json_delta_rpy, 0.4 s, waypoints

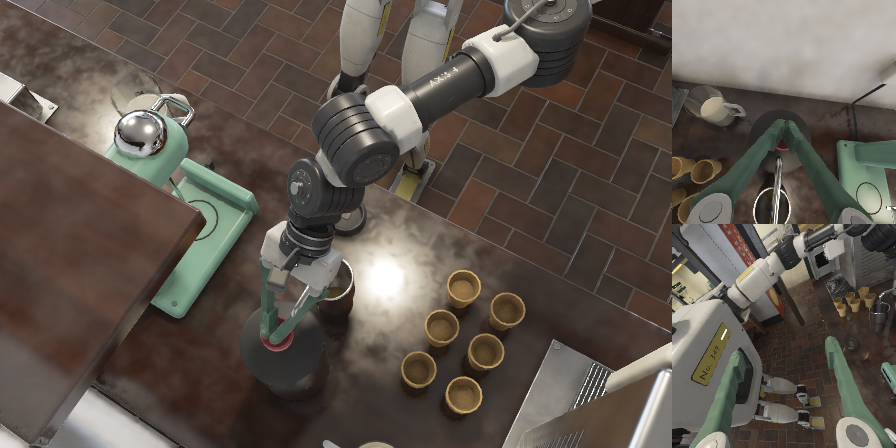R 388 -119 532, -24 87 -42, 94 9 -34, 124. L 850 271 282, 64 -2 -77, -4 -100 0, 0. Camera 971 507 1189, -31 -25 -92, -51 86 -6

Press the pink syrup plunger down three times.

{"right": {"position": {"x": 0.1, "y": 0.3, "z": 1.0}, "rotation": {"roll": 0.0, "pitch": -0.1, "yaw": 0.1}}, "left": {"position": {"x": 0.0, "y": 0.0, "z": 28.2}, "rotation": {"roll": 0.0, "pitch": 0.2, "yaw": -0.1}}}
